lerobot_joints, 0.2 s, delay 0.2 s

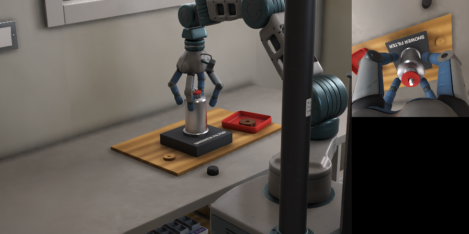R joints 62 -60 32 75 0 73 -35, 594 -154 155, 0 0 -100, 83 56 0, 82, tips 0 -51 157, 51 0 157, 0 50 157, -51 0 157. Torso joints 571. Base. Camera -704 939 702, 74 -58 -33, -62 -78 -3
{"j1.pos": 61.6, "j2.pos": -60.5, "j3.pos": 32.1, "j4.pos": 74.8, "j5.pos": -0.4, "j6.pos": 73.0, "j7.pos": -34.9, "grip.pos": 51, "thumb_x.pos": 0.0, "thumb_y.pos": -50.9, "thumb_z.pos": 156.9, "index_x.pos": 50.7, "index_y.pos": 0.0, "index_z.pos": 157.0, "middle_x.pos": 0.0, "middle_y.pos": 50.3, "middle_z.pos": 157.0, "ring_x.pos": -50.8, "ring_y.pos": 0.0, "ring_z.pos": 157.0, "t1.pos": 570.8, "forward.pos": 0.0, "left.pos": 0.0, "turn_left.pos": 0.0}

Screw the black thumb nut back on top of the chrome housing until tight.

{"j1.pos": 57.7, "j2.pos": -56.5, "j3.pos": 26.9, "j4.pos": 68.0, "j5.pos": 0.5, "j6.pos": 85.3, "j7.pos": -48.3, "grip.pos": 40, "thumb_x.pos": 0.0, "thumb_y.pos": -39.4, "thumb_z.pos": 157.5, "index_x.pos": 39.9, "index_y.pos": 0.0, "index_z.pos": 158.0, "middle_x.pos": 0.0, "middle_y.pos": 39.4, "middle_z.pos": 158.0, "ring_x.pos": -39.1, "ring_y.pos": 0.0, "ring_z.pos": 157.6, "t1.pos": 570.8, "forward.pos": 0.0, "left.pos": 0.0, "turn_left.pos": 0.0}
